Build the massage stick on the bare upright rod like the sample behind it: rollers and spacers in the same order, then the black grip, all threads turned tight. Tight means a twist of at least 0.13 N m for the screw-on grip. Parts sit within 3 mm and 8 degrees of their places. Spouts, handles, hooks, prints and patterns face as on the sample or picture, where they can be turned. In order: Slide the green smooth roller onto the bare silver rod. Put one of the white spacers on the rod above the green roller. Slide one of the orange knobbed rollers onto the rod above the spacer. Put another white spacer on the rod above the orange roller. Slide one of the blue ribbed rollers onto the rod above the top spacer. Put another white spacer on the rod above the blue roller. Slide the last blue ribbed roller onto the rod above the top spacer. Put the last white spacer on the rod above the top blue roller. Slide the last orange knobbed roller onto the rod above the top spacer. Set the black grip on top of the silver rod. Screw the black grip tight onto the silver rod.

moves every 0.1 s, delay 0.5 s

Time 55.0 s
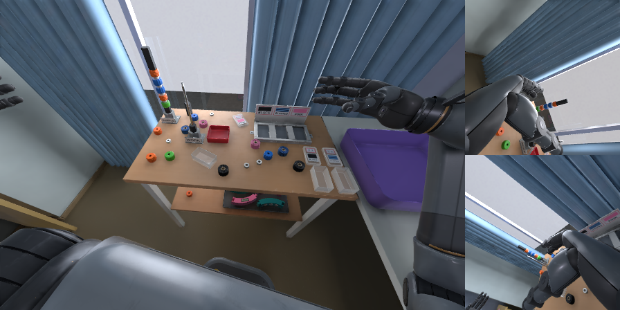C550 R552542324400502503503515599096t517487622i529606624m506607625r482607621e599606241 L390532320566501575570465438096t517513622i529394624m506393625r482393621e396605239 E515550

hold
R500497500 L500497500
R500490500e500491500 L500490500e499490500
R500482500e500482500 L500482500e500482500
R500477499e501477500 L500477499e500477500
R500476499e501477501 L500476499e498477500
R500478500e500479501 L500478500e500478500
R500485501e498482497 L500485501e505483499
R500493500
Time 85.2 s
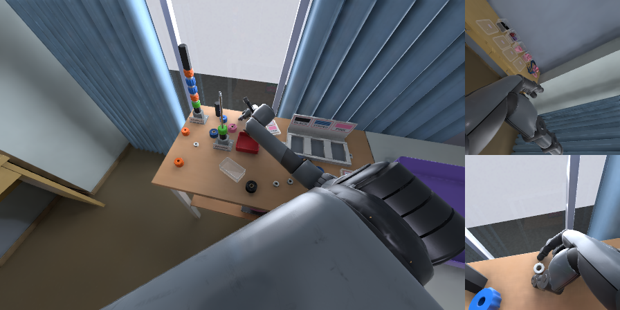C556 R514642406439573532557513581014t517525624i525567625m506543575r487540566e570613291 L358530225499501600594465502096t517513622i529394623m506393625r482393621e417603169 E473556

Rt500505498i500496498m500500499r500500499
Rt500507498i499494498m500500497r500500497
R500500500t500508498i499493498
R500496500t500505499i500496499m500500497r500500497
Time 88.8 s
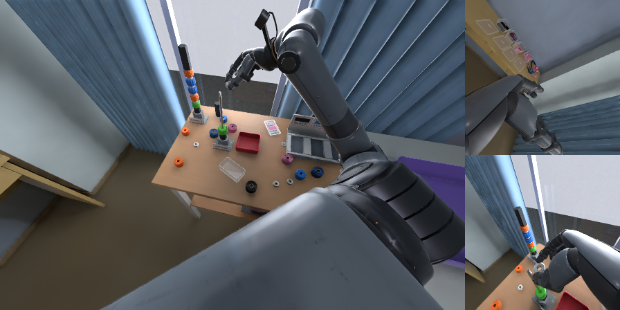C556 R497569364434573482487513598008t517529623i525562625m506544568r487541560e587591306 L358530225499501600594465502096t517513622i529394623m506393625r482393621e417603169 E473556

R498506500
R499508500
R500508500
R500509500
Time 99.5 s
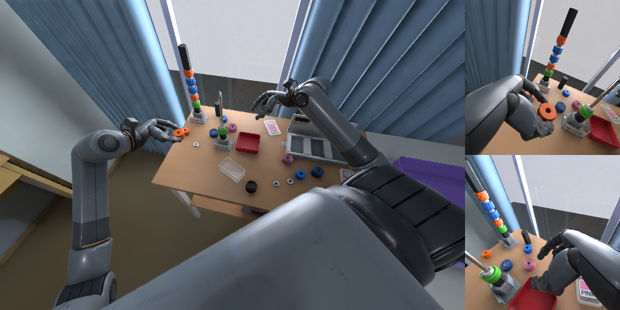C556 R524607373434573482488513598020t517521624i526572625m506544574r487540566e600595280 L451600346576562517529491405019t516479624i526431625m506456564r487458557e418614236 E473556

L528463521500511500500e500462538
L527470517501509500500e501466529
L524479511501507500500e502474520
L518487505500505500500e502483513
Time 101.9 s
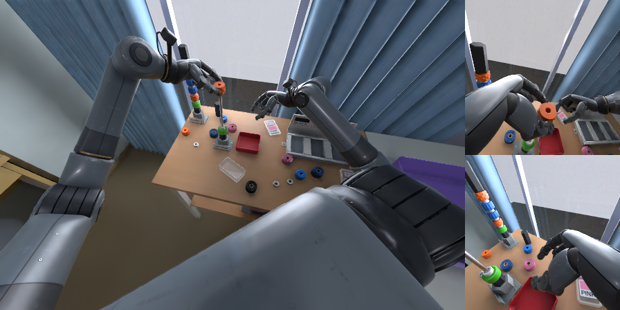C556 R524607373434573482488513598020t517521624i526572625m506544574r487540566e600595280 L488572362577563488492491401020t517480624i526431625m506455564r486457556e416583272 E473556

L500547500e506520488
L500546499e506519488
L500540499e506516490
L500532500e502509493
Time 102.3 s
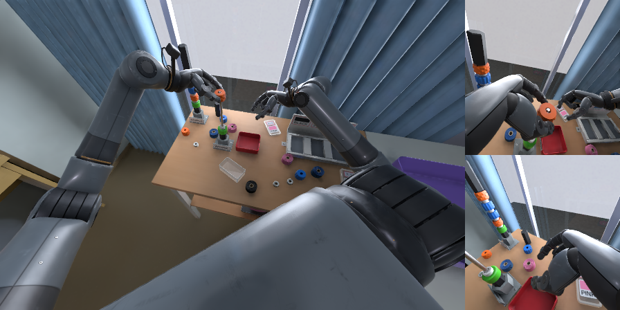C556 R524607373434573482488513598020t517521624i526572625m506544574r487540566e600595280 L488581362577563488492491401020t517480624i526431625m506455564r486457556e414586269 E473556

L500524500e498503497
L499515500e496500498
L500509500
L500504500
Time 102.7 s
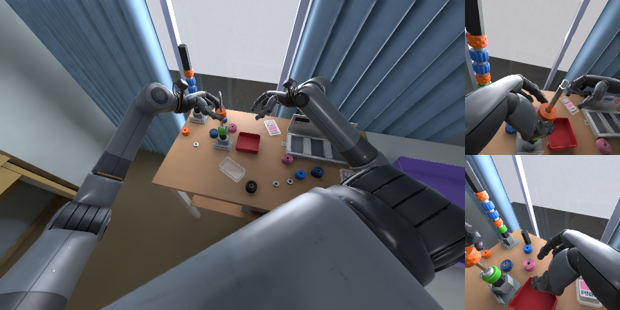C556 R524607373434573482488513598020t517521624i526572625m506544574r487540566e600595280 L488601362577562488492491401020t517480624i526431625m506455564r486457556e416594264 E473556

hold
hold
hold
Lt501494499i499505499
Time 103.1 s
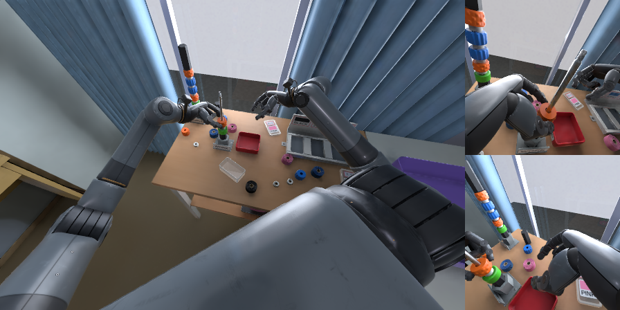C556 R524607373434573482488513598020t517521624i526572625m506544574r487540566e600595280 L488608362577562488492491401020t517480624i526431625m506455564r486457556e416595263 E473556

Lt499500500i500501500
Lt500501500i500499500
Lt500502500i500499500
Lt501502500i500498500
Lt500503500i500497500
Lt500505500i500493500m500501504r500502504
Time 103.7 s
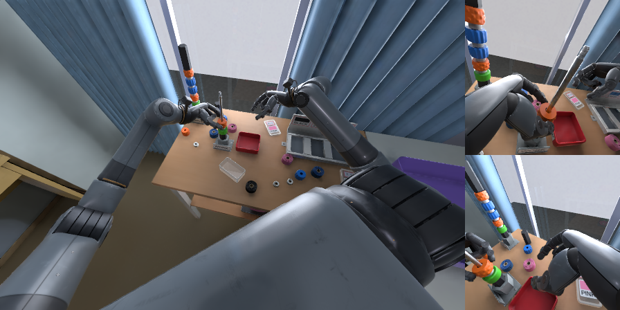C556 R524607373434573482488513598020t517521624i526572625m506544574r487540566e600595280 L488609362577562488492491401021t517480624i526430625m506455564r486457556e416595263 E473556

Lt500502500m500500506r500503506
Li500497500m500500506r500502507
Lm500500506r500501506
Lm500501505
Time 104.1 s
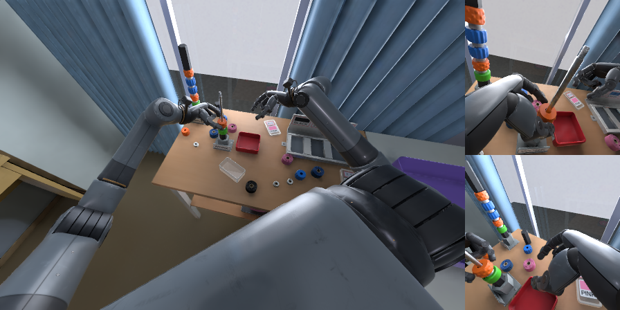C556 R524607373434573482488513598020t517521624i526572625m506544574r487540566e600595280 L488609362577562488492491401025t517483624i526428625m506455564r486457556e416595263 E473556

L500499500r500500502
L499498500m500500502
L497498500r500500501
L492497501
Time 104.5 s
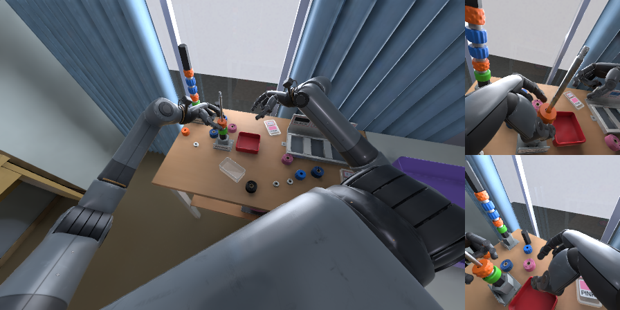C556 R524607373434573482488513598020t517521624i526572625m506544574r487540566e600595280 L488609362577562488492491401029t517485624i526422625m506456571r487460564e416595263 E473556

L486496502
L479496503500499501500
L473499503500497501500
L469508500499492502500
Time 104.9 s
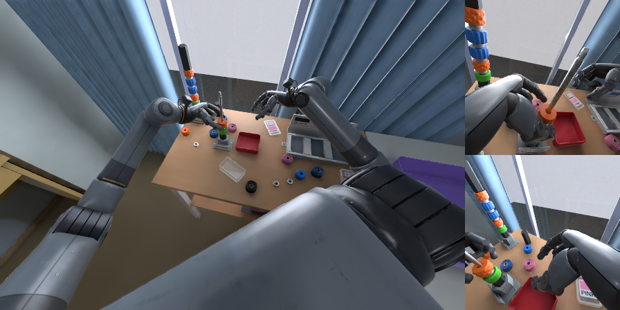C556 R524607373434573482488513598020t517521624i526572625m506544574r487540566e600595280 L487608363577562488492491401029t517485624i526422625m506456575r487460566e415595263 E473556

L468522493498487503500
L467529487498483504500e482514469
L466529484498482504500
L464525483498482504500
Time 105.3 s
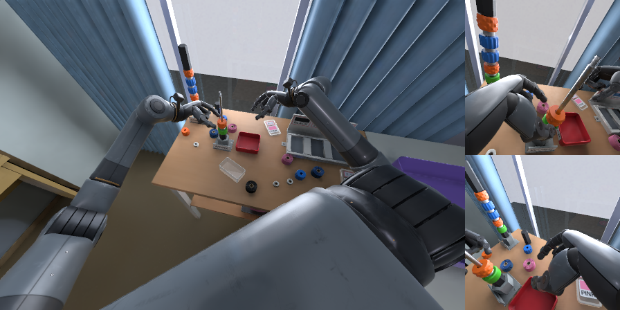C556 R524607373434573482488513598020t517521624i526572625m506544574r487540566e600595280 L481607364577563489493491401029t517485624i526422625m506456575r487460567e413594262 E473556

L463522482498482504500
L465519482499483504500
L470516484499486504500e492506473
L479514490499489503500e498506482
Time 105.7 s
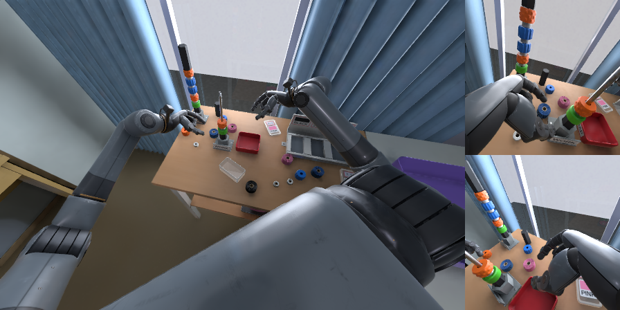C556 R525607373434573482488513598020t517521624i526572625m506544574r487540566e600595280 L464618360574567506518488402029t517485624i526422625m506456575r487460567e404598250 E473556

R501500500 L491513496499492502500
R501500500 L497509500499495501500
L500504501
hold
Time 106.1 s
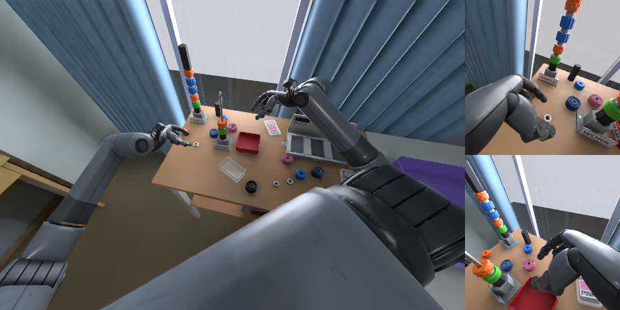C556 R525607373434573482488513598020t517521624i526572625m506544574r487540566e601595280 L449627354567571523543488410029t517485624i526422625m506456575r487460567e398600236 E473556

hold
R499500500
L502502502t500495500i499506500
L508505507
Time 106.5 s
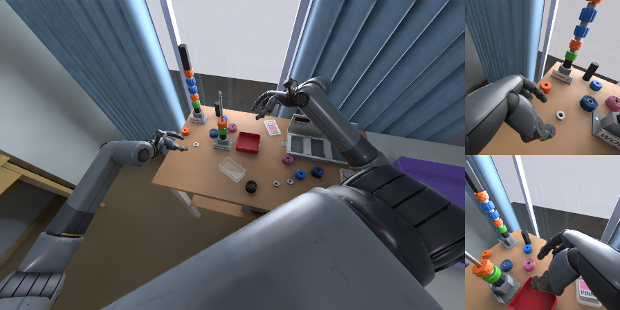C556 R525607373434573482488513598020t517521624i526572625m506544574r487540566e600595280 L446631353564572527550488414029t517485624i526422625m506456575r487460567e398602234 E473556

L513508510t500499500i500502500
L516511511t500495499i499505499m500500499r500500499
L515514510t500498500i500501500m500500501r500499500
L513514509r500499500
L510512506m500500501r500500501
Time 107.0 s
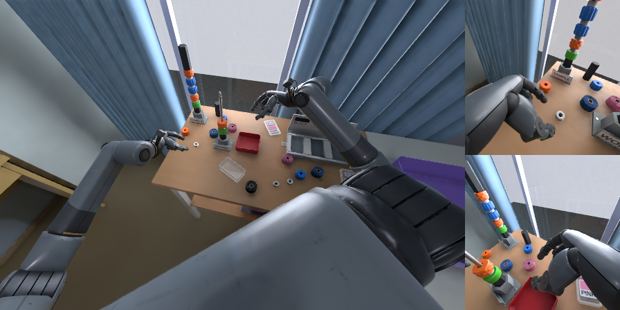C556 R524607373434573482488513598020t517521624i526572625m506544574r487540566e600595280 L447631354564572527550488414025t517483624i526426625m506456575r487460567e399602234 E473556

L507509504
L504507502
L502505501
L501503500
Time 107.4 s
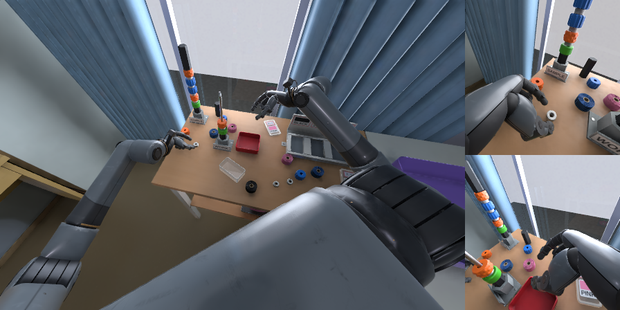C556 R524607373434573482488513598020t517521624i526572625m506544574r487540566e600595280 L454637359564572527550488414020t517479624i526429625m506456575r487459567e404603240 E473556

hold
hold
Lt500494500i499506500
hold
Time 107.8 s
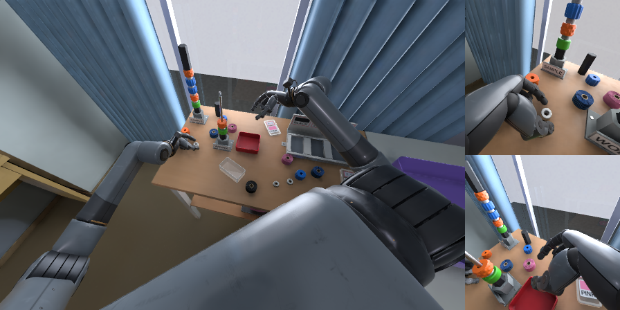C556 R524607373434573482488513598020t517521624i526572625m506544574r487540566e600595280 L456641360564572527550488414020t517479624i526429625m506456575r487460567e406604242 E473556

Lt500495500i499507500
Lt500495500i499507500
Li499507500
Lt500496500i500507500
Lt500497499i500505498m500500499r500500499
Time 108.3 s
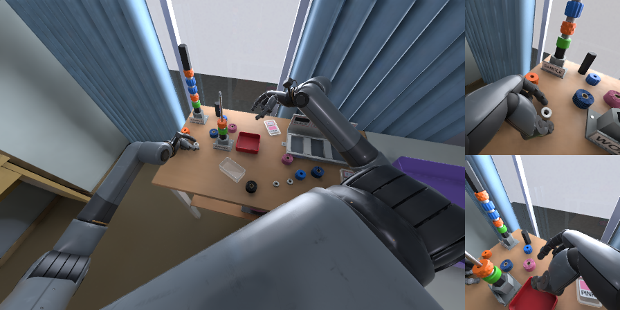C556 R524607373434573482488513598020t517521624i526572625m506544574r487540566e600595280 L456641360564572527550488414016t517477624i525432625m506456575r487460567e406604242 E473556

Lt500493498i499508497m500500497r500500497
L500498500t501494498i500505497
L501494500t501495499i500503499m500500497r500500497
L504486500m500500497r500500497
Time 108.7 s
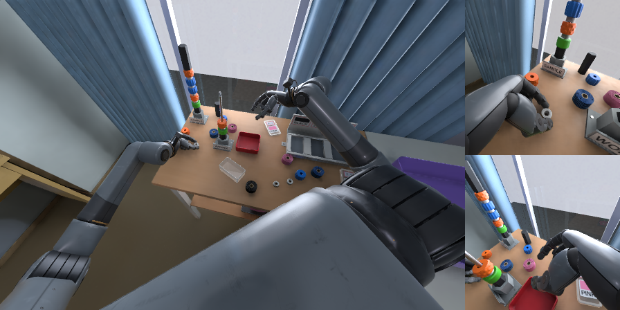C556 R524607373434573482488513598020t517521624i526572625m506544574r487540566e600595280 L456641360564572527550488414009t517473624i525438626m506456575r487460567e406604242 E473556

L507478500i500504499m500500497e500499503
L512469500r500499498e501498506
L518463499500501500500e501495510
L523458499e501492513
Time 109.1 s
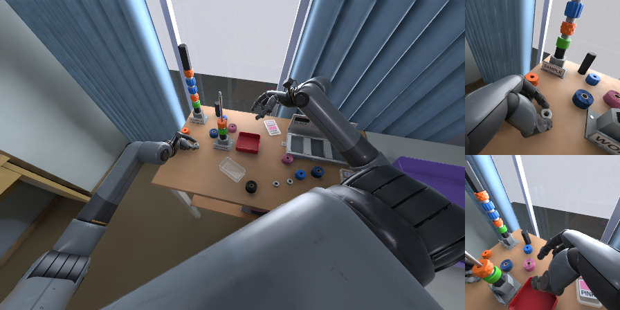C556 R524607373434573482488513598020t517521624i526572625m506544574r487540566e600595280 L456640360564572527550488414008t516473624i525439625m506456572r487460564e405604242 E473556

L525454499e502491517
L524452498500501500500e502489519
L522451497e502487520
L519449497500502500500e502485522
